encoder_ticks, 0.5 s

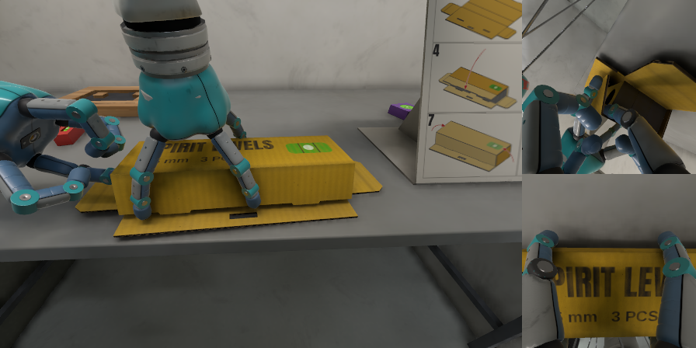R joints 94 29 -91 110 -102 77 71, 386 -39 32, 18 -4 -98, -84 -53 -13, 126, tips 0 -77 120, 75 0 122, 0 82 116, -82 0 116. L joints 61 51 -67 107 -62 49 110, 376 45 55, -25 -77 -58, 32 50 -80, 5, tips 0 -1 123, 19 0 91, 0 -20 91, -19 0 91. Torso joints 378. Base. Head -21 36. Camera 159 -31 183, 75 -29 -59, -36 -93 0
3120,2381,1015,3305,889,2920,2851,126,0,-77,120,75,0,122,0,82,116,-82,0,116,2737,2627,1282,3261,1343,2602,3298,5,0,-1,123,19,0,91,0,-20,91,-19,0,91,378,0,0,2048,1808,2463

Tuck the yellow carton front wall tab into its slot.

3115,2379,1013,3288,897,2921,2848,105,1,-62,127,50,-2,128,2,61,124,-59,-2,126,2736,2625,1286,3249,1352,2614,3283,0,0,-15,112,19,0,91,0,-20,91,-20,0,91,378,0,0,2048,1808,2463
